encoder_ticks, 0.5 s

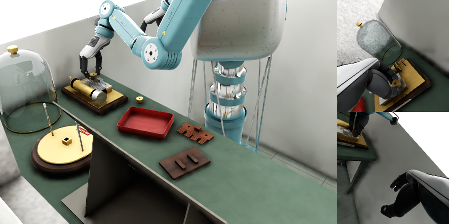R joints -2 13 -43 134 -22 -91 39, 323 -89 95, 0 0 -100, 100 0 0, 55, tips 15 12 124, 21 82 126, 4 82 125. L joints 29 11 -38 97 -16 -113 91, 469 197 70, 0 0 -100, -44 -90 0, 17, tips 15 -31 124, 24 -62 125, 6 -62 126. Torso joints 309. Base. Camera -24 1140 617, 19 -80 -57, -98 -22 -1
2024,2191,1562,3576,1795,1011,2489,55,15,12,124,21,82,126,4,82,125,2376,2176,1612,3157,1866,768,3086,17,15,-31,124,24,-62,125,6,-62,126,309,0,0,2048

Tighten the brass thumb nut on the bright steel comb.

2024,2192,1562,3575,1795,1013,2490,55,15,11,124,21,83,126,4,82,125,2346,2400,1550,3316,2075,1069,2780,2,16,-47,118,23,-55,123,6,-54,122,310,0,0,2048
